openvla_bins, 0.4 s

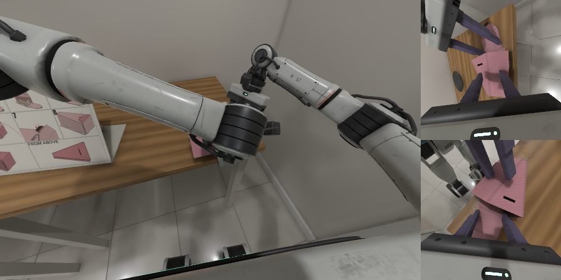R 80 -25 535, -30 83 48, -71 -53 46, 66. L 13 -10 447, -10 1 100, 26 96 2, 49. Base. Head -9 49. Camera 402, 0 -66 -75

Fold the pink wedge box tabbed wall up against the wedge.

128 128 128 128 128 128 132 121 112 116 58 158 113 219 128 128 128 128 128
